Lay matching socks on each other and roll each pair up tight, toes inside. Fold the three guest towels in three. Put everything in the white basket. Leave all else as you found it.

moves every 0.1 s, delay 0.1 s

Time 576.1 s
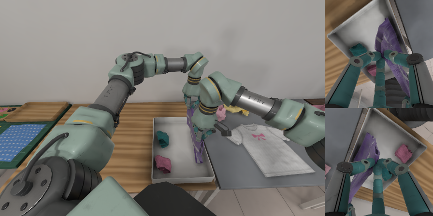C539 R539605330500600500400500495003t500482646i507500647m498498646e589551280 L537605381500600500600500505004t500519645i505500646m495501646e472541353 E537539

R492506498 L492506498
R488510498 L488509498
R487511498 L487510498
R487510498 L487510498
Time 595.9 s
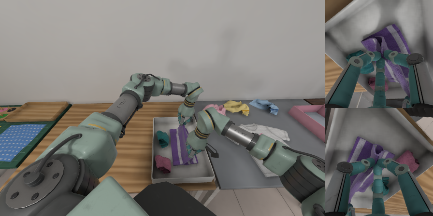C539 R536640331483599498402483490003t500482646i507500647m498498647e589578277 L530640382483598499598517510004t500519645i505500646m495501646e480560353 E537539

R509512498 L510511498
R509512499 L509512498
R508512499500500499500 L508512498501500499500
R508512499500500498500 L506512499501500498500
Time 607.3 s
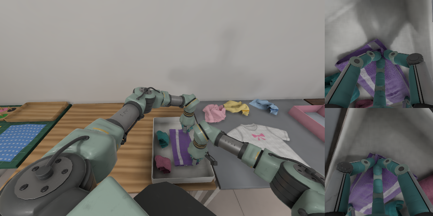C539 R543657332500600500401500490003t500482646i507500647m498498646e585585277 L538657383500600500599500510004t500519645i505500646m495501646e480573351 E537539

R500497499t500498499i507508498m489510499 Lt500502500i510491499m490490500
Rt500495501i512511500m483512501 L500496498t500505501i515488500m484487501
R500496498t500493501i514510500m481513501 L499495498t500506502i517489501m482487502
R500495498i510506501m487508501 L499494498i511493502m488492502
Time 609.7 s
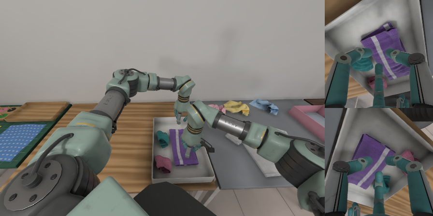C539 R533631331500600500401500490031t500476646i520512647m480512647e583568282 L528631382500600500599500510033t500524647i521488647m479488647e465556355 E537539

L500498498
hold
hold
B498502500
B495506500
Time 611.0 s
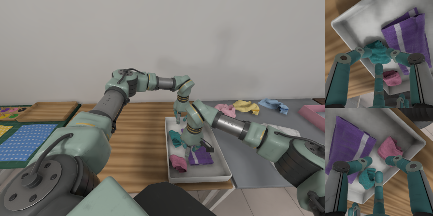C540 R529630330500600500400500491031t500476646i520512647m480512647e580567280 L524630381500600500600500509033t500524647i521488647m479488647e462555355 E537539

B461547500
L499498498 B459550500
B456552500
B455555500
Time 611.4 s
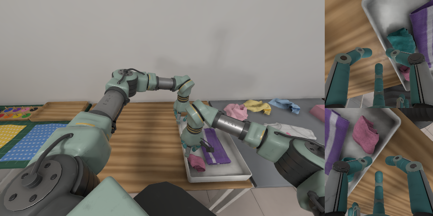C540 R526633329500600500400500491031t500476646i520512647m480512647e578570279 L521633380500600500600500509033t500524647i521488647m479488647e460557353 E537539

B453557500
B452559500
B450560500
B449561500
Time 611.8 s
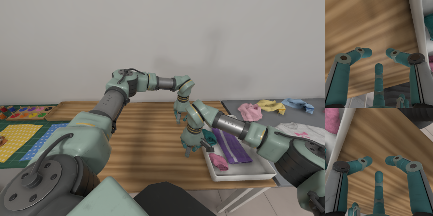C539 R529633333500600500400500491031t500476646i520512647m480512647e583570284 L525633384500600500600500509033t500524647i521488647m479488647e465558358 E537539

R500498498 B449561500
B449561500
B450561499
B450560499
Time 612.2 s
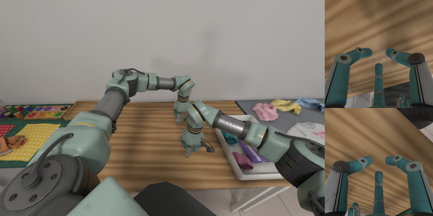C539 R526628330500600500400500490031t500476646i520512647m480512647e580565281 L521628381500600500600500510033t500524647i521488647m479488647e462552355 E537539

B451559500
B452558500
B454556500
B456553500
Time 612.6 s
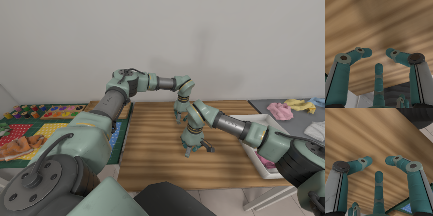C539 R528630332500600500401500490031t500476646i520512647m480512647e581567283 L522630383500600500599500510033t500524647i521488647m479488647e463555356 E537539

B459550500
B461547500
B464543500
B467539500
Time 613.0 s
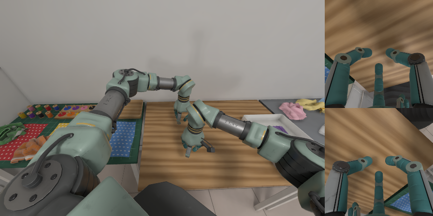C540 R532630329500600500400500490031t500476646i520512647m480512647e585567280 L527630380500600500600500510033t500524647i521488647m479488647e466554353 E537539

B471536500
B474532500
B477527500
B481522500
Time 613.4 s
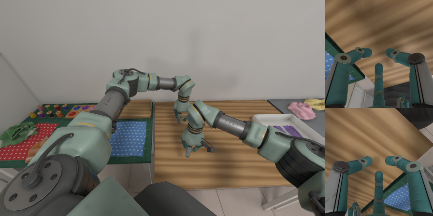C540 R528633328500600500400500492031t500476646i520512647m480512647e579570278 L524633379500600500600500508033t500524647i521488647m479488647e462558354 E537539

B485518500
B490513500
B494508500
hold
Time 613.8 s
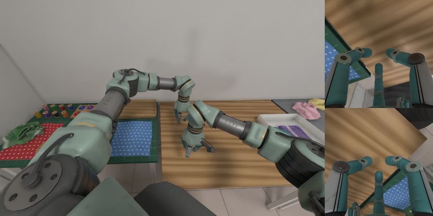C539 R530632333500600500400500491031t500476646i520512647m480512647e581570283 L526632384500600500600500509033t500524647i521488647m479488647e463557357 E537539

B497505503
B494512507
B490521512
B487529517
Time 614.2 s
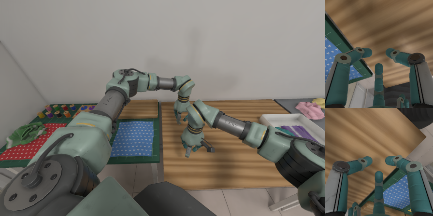C539 R528633333499600500400499490031t500476646i520512647m480512647e578570283 L523633384499600500600501510033t500524647i521488647m479488647e460557357 E537539

B483537522
B479544526
B476549529
B473554532
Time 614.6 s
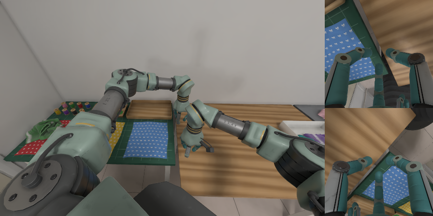C539 R527632332500600500401500489031t500476646i520512647m480512647e580569281 L522632383500600500599500510033t500524647i521488647m479488647e462557355 E537539

B471558535
B470561537
B469564538
B468565539
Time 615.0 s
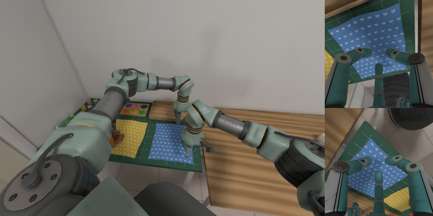C539 R525629333500600500401500489031t500476646i520512647m480512647e580566283 L520629384500600500599500511033t500524647i521488647m479488647e461554356 E537539

B468565539
B468564539
B469562537
B471558535
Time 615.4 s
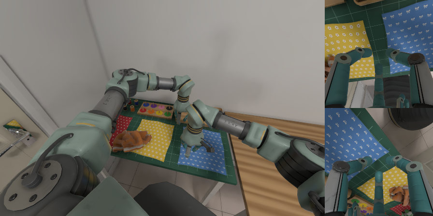C539 R527632333500600500401500489031t500476646i520512647m480512647e582568282 L521632384500600500599500511033t500524647i521488647m479488647e463556356 E537539

B474554533
B476549530
B479544526
B482537522
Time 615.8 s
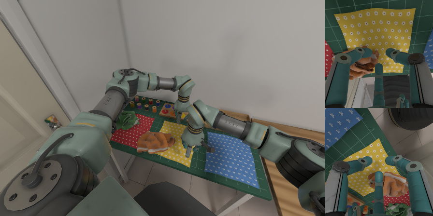C539 R530632333500600500401500490031t500476646i520512647m480512647e583569282 L525632384500600500599500510033t500524647i521488647m479488647e465556356 E537539

B486530518
B490521513
B494513508
hold
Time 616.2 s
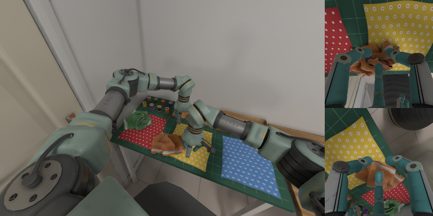C539 R531631331501600500400501491031t500476646i520512647m480512647e582568281 L526631382500600500600500509033t500524647i521488647m479488647e464556355 E537539

hold
hold
hold
hold
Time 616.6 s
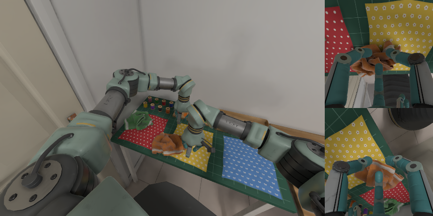C539 R531631331500600500400500491031t500476646i520512647m480512647e580568281 L527631382500600500600500509033t500524647i521488647m479488647e462556355 E537539

hold
hold
hold
hold
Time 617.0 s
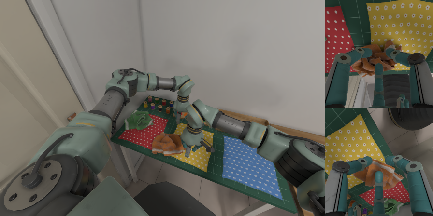C539 R531631331500600500400500491031t500476646i520512647m480512647e580568281 L526631382500600500600500509033t500524647i521488647m479488647e462556355 E537539

B500498500
B497490500
L499498498 B491475500
B486460499
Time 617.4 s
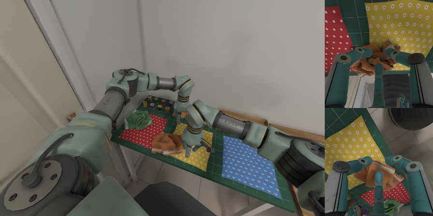C539 R531632330501600499400500491031t500476646i520512647m480512647e581568280 L527632381500600499600500509033t500524647i521488647m479488647e463556354 E537539

B483451498
B484452498
B487461499
B492476500
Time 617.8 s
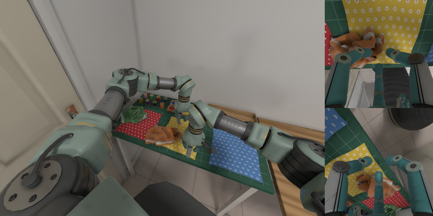C539 R535628328500600501400500491031t500476646i520512647m480512647e583566282 L530627379500600501600500509033t500524647i521488647m479488647e464553356 E537539

R493502507
hold
hold
L500498498
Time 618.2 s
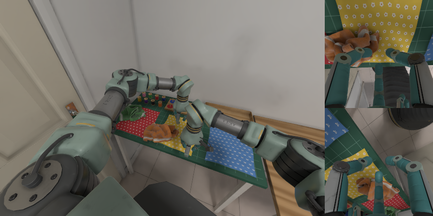C538 R530630336500600499401500489031t500476646i520512647m480512647e580567287 L524630387500600499599500511033t500524647i521488647m479488647e462555358 E537539

hold
hold
hold
hold
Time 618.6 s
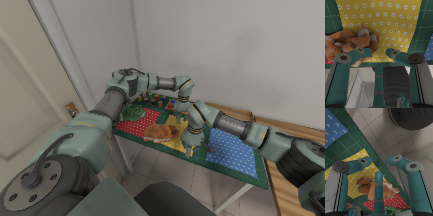C538 R532630333500600500401500489031t500476646i520512647m480512647e582567285 L526630384500600500599500511033t500524647i521488647m479488647e463554357 E537539

hold
hold
hold
hold
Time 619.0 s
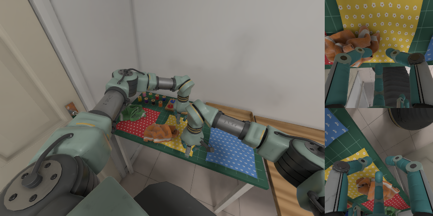C540 R533630329500600500400500490031t500476646i520512647m480512647e583566279 L528630379500600500600500510033t500524647i521488647m479488647e465554352 E537539

hold
L495498497
L489499497500501500500
L482499496
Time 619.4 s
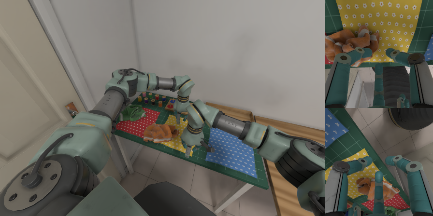C538 R532630334500600500401500489031t500476646i520512647m480512647e582567285 L525630385500600500599500511033t500524647i521488647m479488647e462555357 E537539

L477500495500502500500
L472500494500502500500
L469501493500503500500
L467501493500503500500
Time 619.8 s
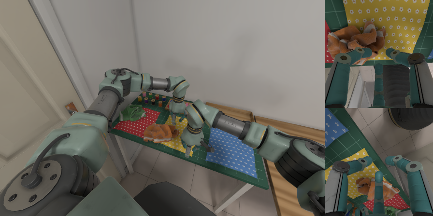C538 R532630334500600500401500489031t500476646i520512647m480512647e582567285 L518630383500600500600500509033t500524647i521488647m479488647e456554357 E537539

L466502493500503500500
L466503493500503500500
L467503492500503500500
L467504492500503500500
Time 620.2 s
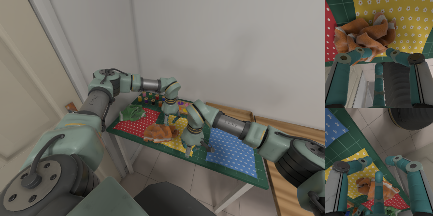C538 R532630334500600500401500489031t500476646i520512647m480512647e582567285 L508631382500600500600500506033t500524647i521488647m479488647e446554356 E537539

L467504492500503500500
L467505493500503500500
L468506493500504501500
L468507493500504501500
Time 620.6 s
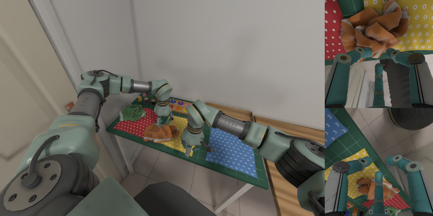C538 R532630334500600500401500489031t500476646i520512647m480512647e582567285 L498633380501600500600499502033t500524647i521488647m479488647e436555354 E537539

L468508492500504501500
L468509492500504500500
L469510492500504500500
L469512492500504500500
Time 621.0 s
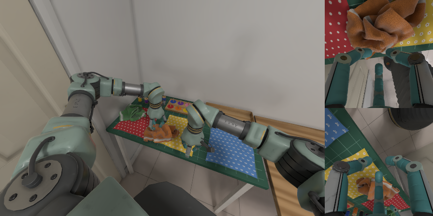C538 R532630334500600500401500489031t500476646i520512647m480512647e582567285 L488636378500600500600500498033t500524647i521488647m479488647e428556351 E537539

L469513492500504500500
L469514492500504500500
L470514492500504500500
L472514493500504500500
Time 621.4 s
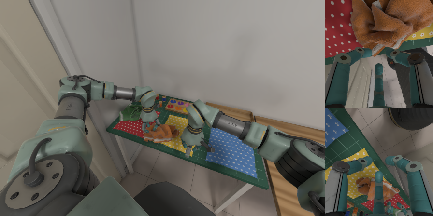C540 R533629329500600500400500491031t500476646i520512647m480512647e583566279 L481640371500600500600500492033t500524647i521488647m479488647e422557344 E537539

L474514493
L478512494501503500500
L483509495
L489506496
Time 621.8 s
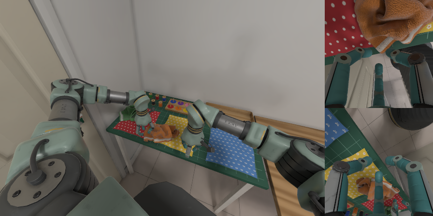C540 R534629329500600500400500491031t500476646i520512647m480512647e583566279 L473645369500600500599500489033t500524647i521488647m479488647e415558340 E537539

L495502497500501500500
hold
hold
hold
Lt500509500i495503501m505503501
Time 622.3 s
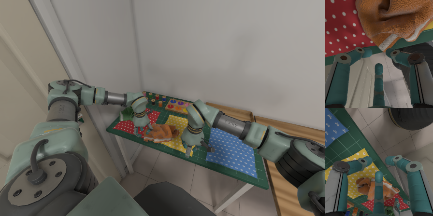C540 R534629329500600500400500491031t500476646i520512647m480512647e583566279 L471646369500600500599500487033t500524647i521488647m479488647e413559339 E537539

hold
Lt500509500
Lt500510500i494503500m506503500
Lt500511500i494504499m506504499
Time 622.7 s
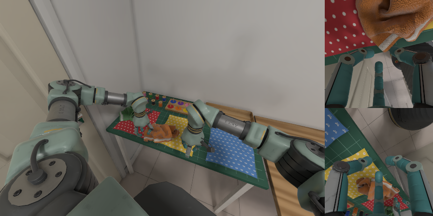C540 R534629329500600500400500491031t500476646i520512647m480512647e583566279 L471646369500600500599500488032t500534647i516491648m484491648e413559339 E537539

Lt500510500i494503499m506503499
hold
hold
hold
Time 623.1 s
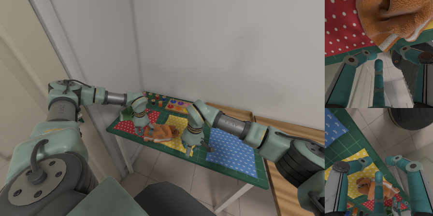C540 R534629329500600500400500491031t500476646i520512647m480512647e583566279 L471646369500600500599500488030t500545647i510494647m490494647e413559339 E537539

L499500499500498500500
L499503498500497500500
L498505498500494500500
L497507498500492500500
L497509498500490500500
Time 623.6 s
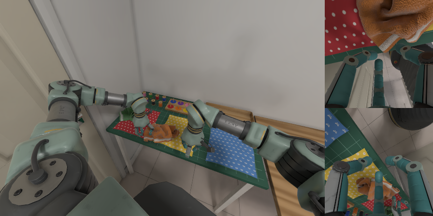C540 R534629329500600500400500491031t500476646i520512647m480512647e583566279 L471647369500600500600500491030t500545647i510494647m490494647e413559339 E537539

L496510498500489500500
L497511498500489500500
L497510497500490500500
L498508497501492500500
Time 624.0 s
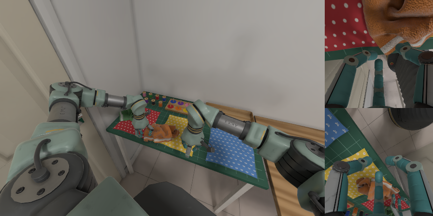C540 R534629329500600500400500491031t500476646i520512647m480512647e583566279 L470651368500600500600500503030t500545647i510494647m490494647e413561339 E537539

L498506498501493500500
hold
hold
hold
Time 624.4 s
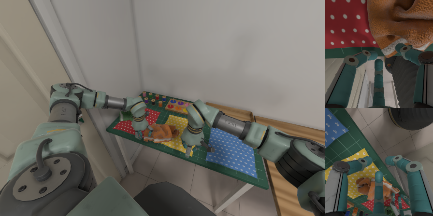C540 R534629329500600500400500491031t500476646i520512647m480512647e583566279 L469653368500600500600500510030t500545647i510494647m490494647e413562339 E537539

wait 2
L500500498
L500502498
L500504498
L501505499
L501506499
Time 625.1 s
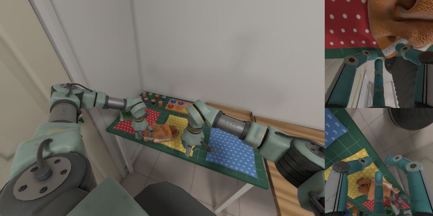C540 R534629329500600500400500491031t500476646i520512647m480512647e583566279 L469654368500600500599500510030t500545647i510494647m490494647e414562339 E537539

L501506499
L500506498
L500505498
L500505498
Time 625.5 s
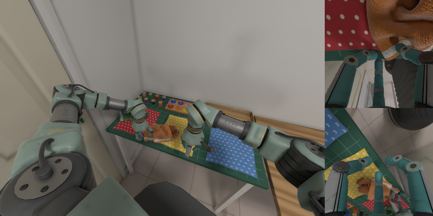C540 R534629329500600500400500491031t500476646i520512647m480512647e583566279 L469657368500600500599500510030t500545647i510494647m490494647e414563339 E537539

L500504499
L500503499
hold
hold
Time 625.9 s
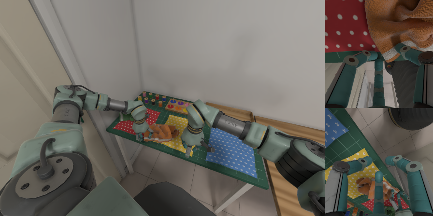C540 R534629329500600500400500491031t500476646i520512647m480512647e583566279 L469659368500600500599500510030t500545647i510494647m490494647e415564340 E537539

hold
hold
Lt500495500i496503500m504503500
hold
Lt500494500i495503500m505503500
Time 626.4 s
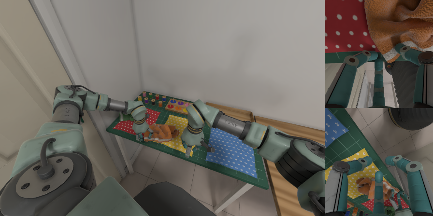C540 R534629329500600500400500491031t500476646i520512647m480512647e583566279 L469659368500600500599500510026t500543647i509495647m491495647e415564340 E537539

Lt500494500i495503500m505503500
Lt500494499i495503499m506503499
Lt500493499i494503499m506503499
Lt500494499i493503498m506503498
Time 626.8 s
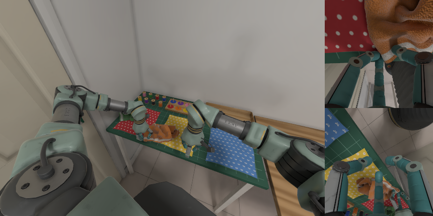C540 R534629329500600500400500491031t500476646i520512647m480512647e583566279 L469659368500600500599500510017t500536647i507498648m494498648e415564340 E537539

Lt500495500
Lt500495500i494502498m506502498
Lt500495500
Lt500495500
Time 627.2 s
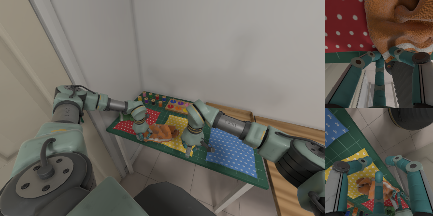C540 R534629329500600500400500491031t500476646i520512647m480512647e583566279 L469659368500600500599500510013t500531647i506499649m494499649e415564340 E537539

Lt500495500
Lt500494500
Lt500494500
Lt500494499
Lt500493499
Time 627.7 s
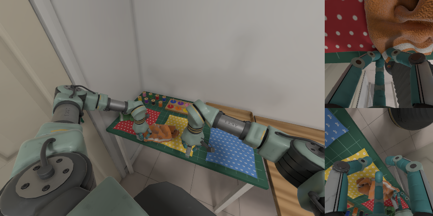C540 R534629329500600500400500491031t500476646i520512647m480512647e583566279 L469659368500600500599500510009t500525647i506499649m494499649e415564340 E537539

Lt500493499
hold
Lt500498499i493502497m507502497
Lt500491496i485507491m515507491
Lt500485493i477511484m523511484
Lt500481491i472514479m528514479
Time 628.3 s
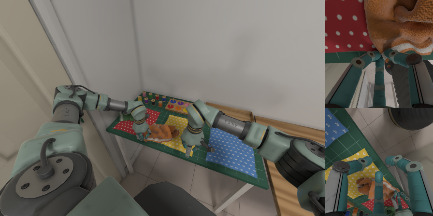C538 R532630334500600500401500489031t500476646i520512647m480512647e582567285 L467659373500600500599500512006t500521647i506499649m494499649e413564343 E537539

Li473512480
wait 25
L500497498
L500494498
L501490499
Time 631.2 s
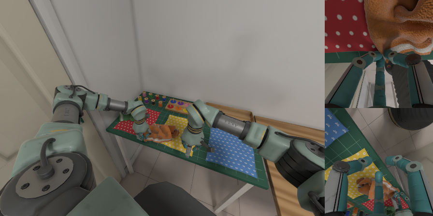C538 R532630334500600500401500489031t500476646i520512647m480512647e582567285 L467659373500600500599500512004t500519646i505502648m495501648e413564343 E537539

L501486499
L503483499500500501500
L504481499
L504480499500501501500
